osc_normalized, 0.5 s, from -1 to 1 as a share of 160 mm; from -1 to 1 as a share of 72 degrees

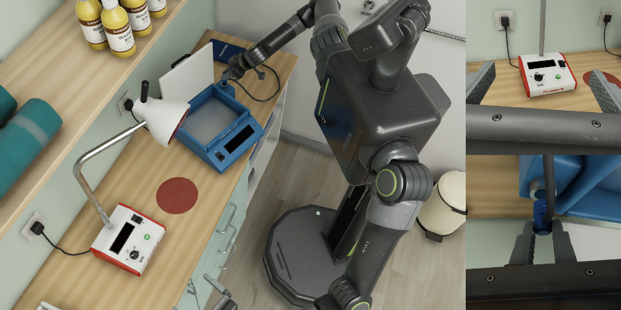R 300 -604 149, 55 -36 -76, 54 84 -1, 19. L 625 259 251, 54 -84 -7, -84 -54 -5, 110. Camera 602 582 1425, -15 -52 -84, -96 27 0

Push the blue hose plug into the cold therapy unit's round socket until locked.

[0.010, 0.012, -0.033, 0.000, 0.000, 0.000, 0.99, 0.000, 0.000, 0.000, 0.000, 0.000, 0.000, -1.00]
